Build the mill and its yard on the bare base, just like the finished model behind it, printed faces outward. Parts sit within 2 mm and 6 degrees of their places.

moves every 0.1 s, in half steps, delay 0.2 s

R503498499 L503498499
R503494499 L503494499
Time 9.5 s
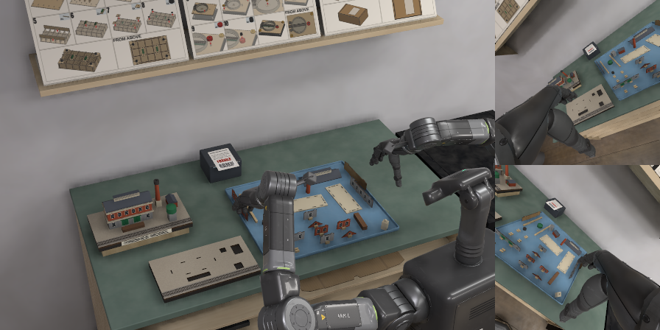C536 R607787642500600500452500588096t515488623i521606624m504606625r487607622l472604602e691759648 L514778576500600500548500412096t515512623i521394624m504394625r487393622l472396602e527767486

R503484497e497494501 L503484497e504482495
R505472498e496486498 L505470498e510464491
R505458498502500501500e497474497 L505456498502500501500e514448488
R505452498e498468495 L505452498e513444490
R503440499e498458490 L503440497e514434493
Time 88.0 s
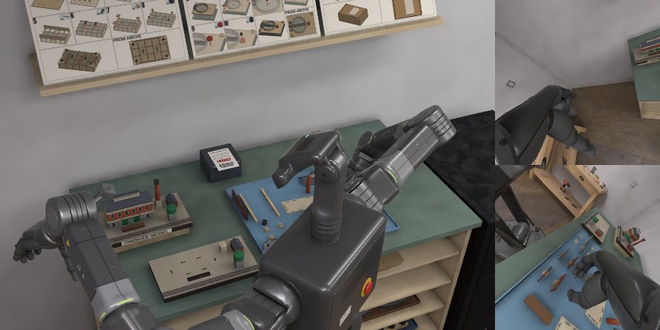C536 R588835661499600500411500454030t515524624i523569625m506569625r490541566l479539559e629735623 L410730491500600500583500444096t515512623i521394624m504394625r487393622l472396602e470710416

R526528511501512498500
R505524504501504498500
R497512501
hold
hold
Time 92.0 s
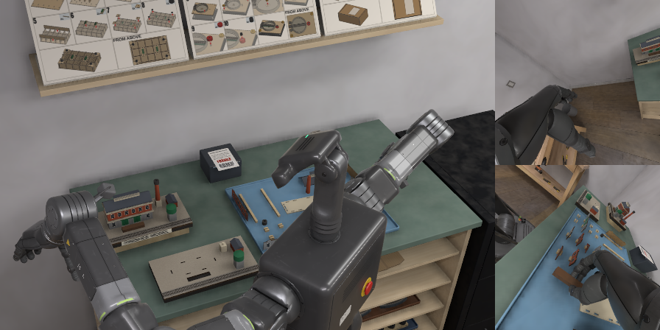C536 R597845664500600500405500470012t516533624i524561626m507559626r490541563l479539557e628739625 L410730491500600500583500444096t515512623i521394624m504394625r487393622l472396602e470710416

hold
Rt500510497r500500497l500500498
hold
Rr499501498l501499500
Rm500495498l501499500
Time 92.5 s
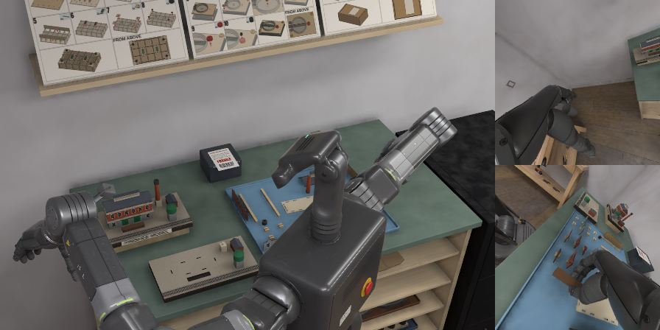C536 R598842664500600500405500470012t516533625i523560626m506559626r491540559l479540554e629738625 L410730491500600500583500444096t515512623i521394624m504394625r487393622l472396602e470710416

hold
Rr500500499
Rl501499501
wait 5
R496482500
R493468497500498500500e513486484
R473456487500490500500
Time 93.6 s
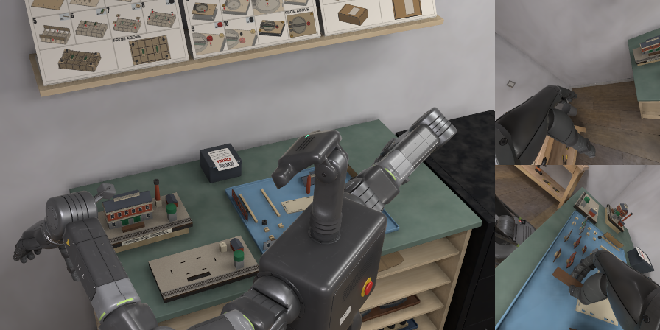C536 R597842664500600500405500470012t516533625i523560626m506559626r490541558l480538554e629738625 L410730491500600500583500444096t515512623i521394624m504394625r487393622l472396602e470710416

R447458471500480500500
R420466458500472500500
R402478449499466502500
R389484443499460502500
R380486439499454502500
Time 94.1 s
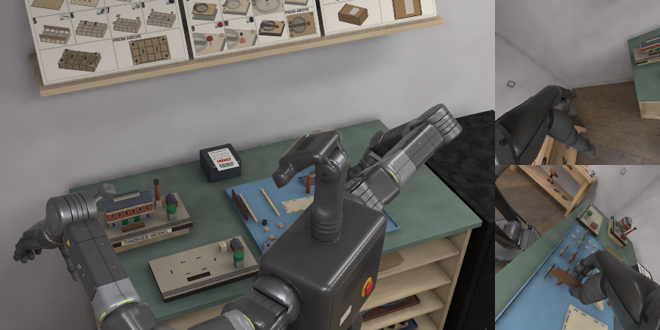C536 R583833657499600500412500453012t516533625i523560626m506559626r490541558l480538554e630733623 L410730491500600500583500444096t515512623i521394624m504394625r487393622l472396602e470710416

R375486435497452501500
R376486433497454501500
R375486435499454502500
R373486434499454502500
R373486434499454502500
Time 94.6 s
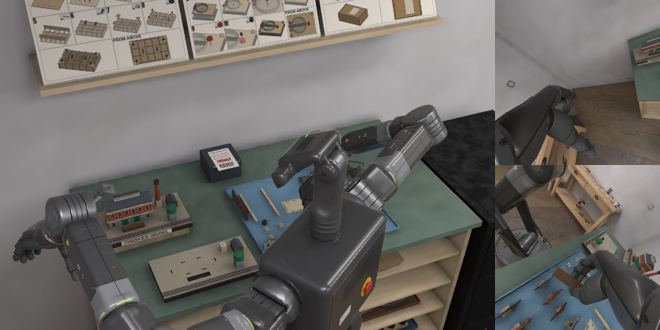C536 R553830640499600499438498422012t516533625i523560626m506559626r490541558l480538554e622742631 L410730491500600500583500444096t515512623i521394624m504394625r487393622l472396602e470710416

R375486435499454502500
R377486436499454502500e396610541
R375488435497454501500
R373486434498454499500
R376490433498454499500
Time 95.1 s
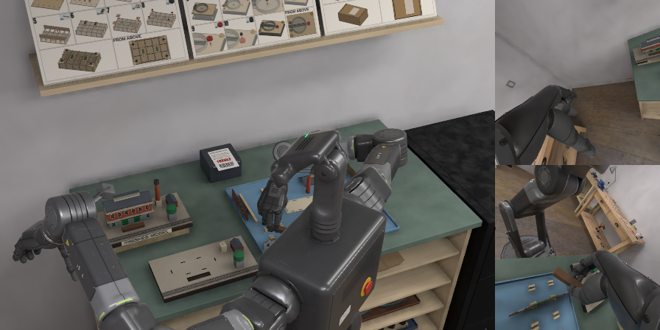C536 R521827624498600497474497403012t516533625i523560626m506559626r490541558l480538554e600769642 L410730491500600500583500444096t515512623i521394624m504394625r487393622l472396602e470710416

R378492434499454502500
R376496433499454502500
R377498431499454502500
R382502436500456500500
R401522446500462500500
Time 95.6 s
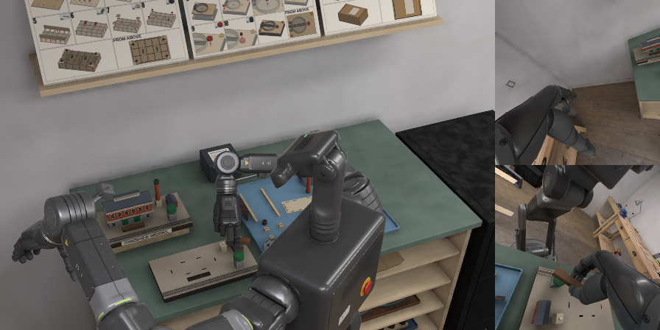C536 R490825607500600496515496401012t516533625i523560626m506559626r490541558l480538554e558784640 L409730491500600500583500444096t515512623i521394624m504394625r487393622l472396602e470710416

R423544457499470502500
R446562469499478502500
R458562476501482503500
R472556484501488503500
R484544491501494503500
